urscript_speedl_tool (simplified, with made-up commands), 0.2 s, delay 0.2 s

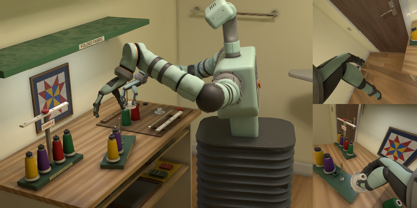R -147 758 2093, 0 87 -49, -100 0 0, 16, tips 13 25 105, 17 54 105, 4 55 105. L -170 554 1463, 0 100 0, 84 0 54, 81, tips 13 10 103, 18 -89 104, 3 -90 105. Base. Camera 948, -1 34 94, 100 3 0

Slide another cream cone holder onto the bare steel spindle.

right: speedl(in_tool([0.147, 0.093, 0.086, 0.20, 0.01, -0.36]), a=5)
right: rq_move(249)
right: set_thumb([0.000, 0.000, 0.000])
right: set_index([0.000, 0.000, 0.000])
right: set_middle([0.000, 0.000, 0.000])
left: speedl(in_tool([-0.001, -0.002, 0.001, 0.00, 0.00, 0.00]), a=5)
left: rq_move(0)
left: set_thumb([0.000, 0.000, 0.000])
left: set_index([0.000, 0.000, 0.000])
left: set_middle([0.000, 0.000, 0.000])
set_base([0.000, 0.000, 0.00])
